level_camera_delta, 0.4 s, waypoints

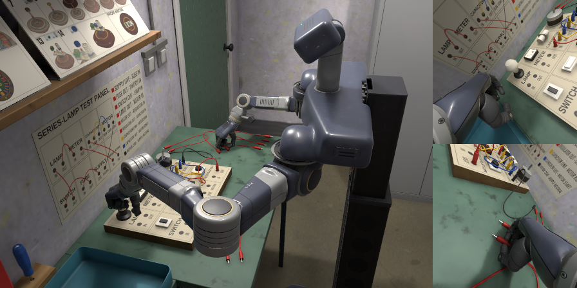R 2 878 1478, 0 100 0, -90 0 -44, 2, tips 18 34 106, 18 59 108, 6 43 74, -10 40 66, -21 39 60. L -292 714 864, 0 100 0, 73 0 -68, 10, tips 18 -29 106, 18 -65 108, 6 -43 74, -10 -41 66, -22 -39 59. Base. Camera 874, -2 50 87, 100 5 0

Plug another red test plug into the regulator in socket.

R500502501500500500498t501512493i502488493m500500497r500500497l501500497 L500500500500500500499t500500500i500500500m500500500r500500500l500500500 B500500500
